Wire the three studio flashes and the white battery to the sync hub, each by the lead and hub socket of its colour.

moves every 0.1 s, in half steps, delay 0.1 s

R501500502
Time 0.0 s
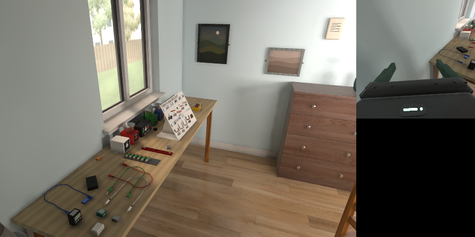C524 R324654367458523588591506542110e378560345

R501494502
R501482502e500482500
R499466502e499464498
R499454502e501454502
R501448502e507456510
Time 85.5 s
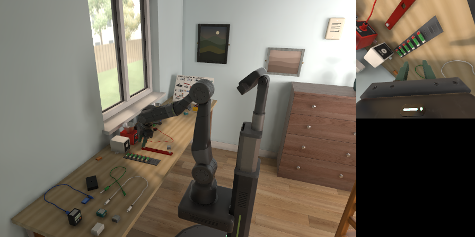C524 R446685567472595513562528426037e532584518

R484506444497464487500
R484506446497464487500
R483508443497462489500
R483506443494462490500
R483506443494464492500
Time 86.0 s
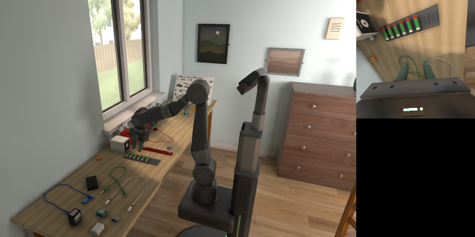C524 R442687552481598502586518452037e528584518

R482506445493464494500
R484504446493462496500
R484506444491462495500
R483506443491464495500
R482504445493464496500
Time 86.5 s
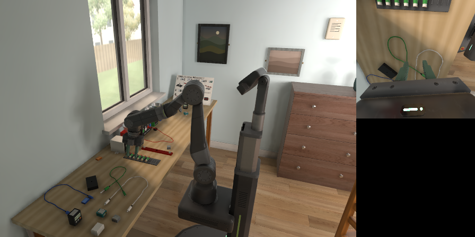C524 R437689537488599491598511483037e522585517

R484506446492464498500
R484506444490462497500
R487512442489464495500
R489518443488464492500
R491524443486466490500
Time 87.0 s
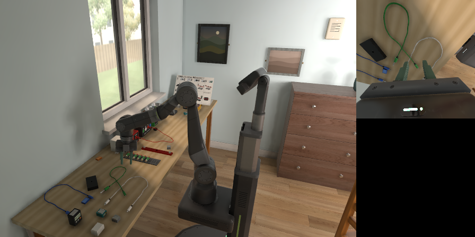C524 R433691521497598480598506517037e514587516

R493530444484468489500
R495536443484468489500
R499538446484470489500
R498534454486476490500
R499528465488480492500
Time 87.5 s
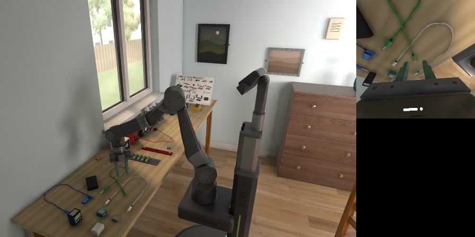C524 R432700506515594469590501545037e500591513

R501518475491486495500
R500510485495492496500
R502504492
R503500497498498499500
hold
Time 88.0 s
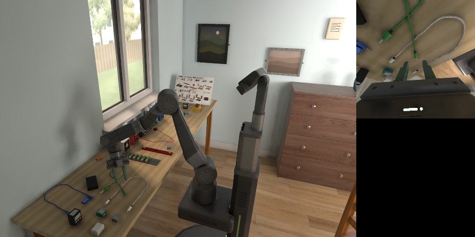C524 R431704501522591465585500553037e493595512

hold
hold
hold
R501498502
R503498503
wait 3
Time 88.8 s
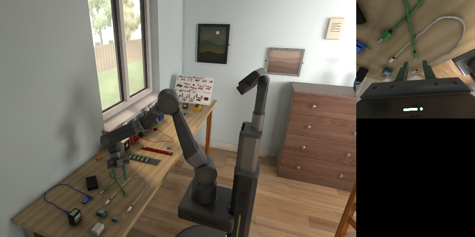C524 R431704502522591465585500553037e493595512

R502508499
R505520495500500500493
R508532492
R510538488500500500490
R508536488
R507532490
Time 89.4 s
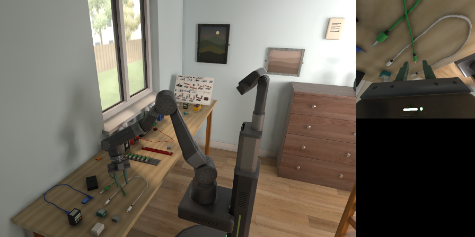C524 R433710500522591465585500553031e490596511

R508530492
R509526490
R507522491
R506516493
R505508495
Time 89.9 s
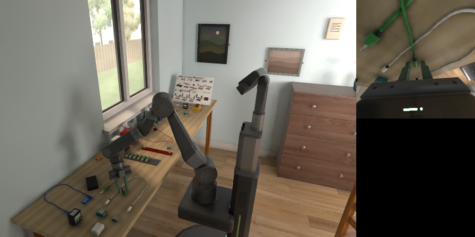C524 R434718497522591465585500553027e486598510

R502502499
R502500501
R502500501500500500473
hold
hold
hold
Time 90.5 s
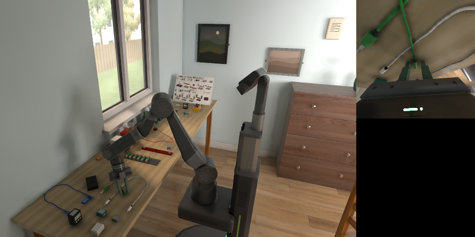C524 R435720497522591465585500553027e486599509

hold
hold
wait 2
R501492502
R501480504500502500500
R499462504502504499500
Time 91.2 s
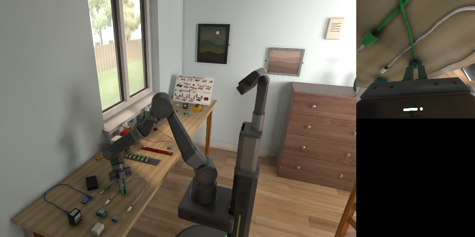C524 R434719497522591465585500553011e486599509

R498448506502506499500
R495436511502510501500
R491428518503516503500
R482428526508524508500
R479432531509528511500
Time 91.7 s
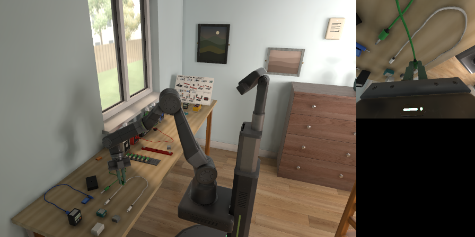C524 R432703500517592465590499544011e495594511

R478436535511530513500
R477436537510532515500
R478436535510532515500
R476436535510532515500
R475436537510532515500
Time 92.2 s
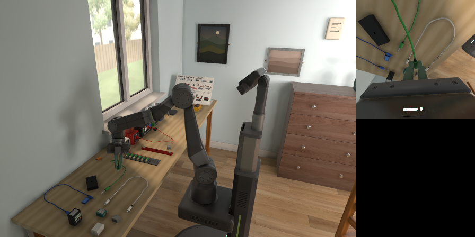C524 R426686509496596472598509516011e509588514

R477436537510530515500
R477434537512530516500
R477434537512532516500
R478434535510532515500
R476434533509532513500
